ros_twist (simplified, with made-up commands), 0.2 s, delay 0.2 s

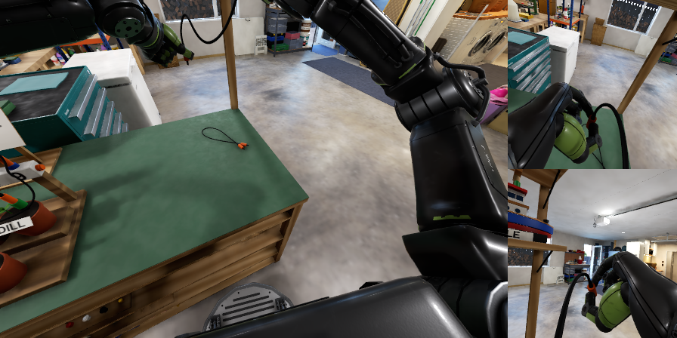R 617 -166 484, 87 9 -48, 45 -54 71, 2, tips 19 33 106, 20 57 108, 6 45 62, -10 43 56, -22 42 51. L 639 44 361, 46 -60 -66, -81 -59 -3, 2, tips 17 -34 106, 19 -57 108, 6 -45 63, -10 -42 56, -22 -42 51. Base. Camera 101 -17 492, 65 -14 -74, -21 -98 0

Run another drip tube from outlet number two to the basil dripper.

right_twist: {linear: {x: 0.001, y: -0.009, z: -0.002}, angular: {x: 0.00, y: 0.00, z: 0.00}}
right_gripper: {position: 0.000}
right_thumb: {thumb_x: 0.000, thumb_y: 0.000, thumb_z: 0.000}
right_index: {index_x: 0.000, index_y: 0.000, index_z: 0.000}
right_middle: {middle_x: 0.000, middle_y: 0.000, middle_z: 0.000}
right_ring: {ring_x: 0.000, ring_y: 0.000, ring_z: 0.000}
right_little: {little_x: 0.000, little_y: 0.000, little_z: 0.000}
left_twist: {linear: {x: 0.001, y: -0.008, z: 0.000}, angular: {x: 0.00, y: 0.00, z: 0.00}}
left_gripper: {position: 0.000}
left_thumb: {thumb_x: 0.000, thumb_y: 0.000, thumb_z: 0.000}
left_index: {index_x: 0.000, index_y: 0.000, index_z: 0.000}
left_middle: {middle_x: 0.000, middle_y: 0.000, middle_z: 0.000}
left_ring: {ring_x: 0.000, ring_y: 0.000, ring_z: 0.000}
left_little: {little_x: 0.000, little_y: 0.000, little_z: 0.000}
cmd_vel: {linear: {x: -0.008, y: 0.064}, angular: {z: 0.05}}
